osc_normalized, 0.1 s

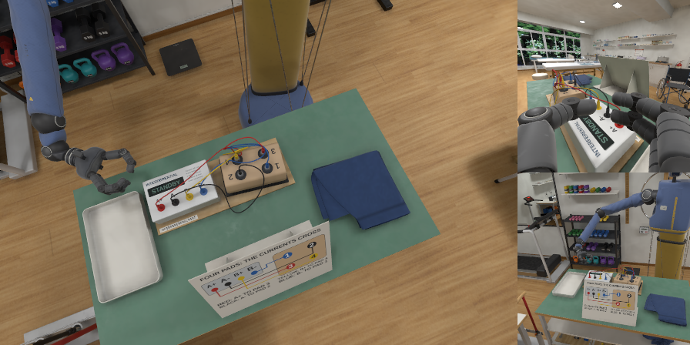R 739 -590 208, 41 91 -10, 91 -42 -1, 21, tips 0 -22 159, 15 21 160, -15 22 161. Base. Camera 1032 -166 1047, -30 0 -95, 9 100 -3

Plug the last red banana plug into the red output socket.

[-0.012, -0.005, 0.013, -0.006, 0.001, 0.009, 0.72, 0.000, 0.000, 0.000, 0.000, 0.000, 0.000, 0.000, 0.000, 0.000, 0.000, 0.000, 0.000]
